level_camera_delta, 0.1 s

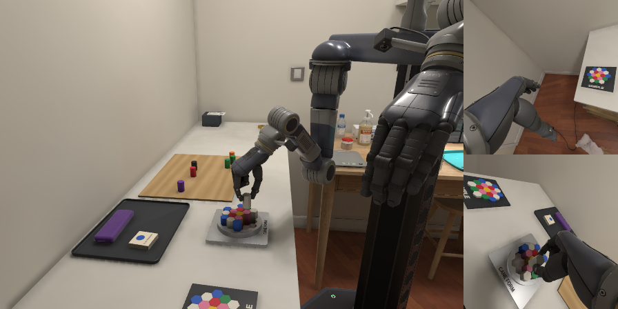R 39 412 785, 0 100 0, -95 0 -32, 8, tips 15 30 124, 16 62 125, 6 45 63, -10 42 56, -22 42 51. L 214 169 372, 0 100 0, 79 0 62, 96, tips 15 12 123, 21 -106 124, 4 -106 125, -13 -107 122, -28 -104 102. Base. Camera 522, 0 34 94, 100 1 0

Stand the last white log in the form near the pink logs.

R512517479500494500492t500510498i501490497m500500500r500500500l500500500 L500500500500500500500 B500500500
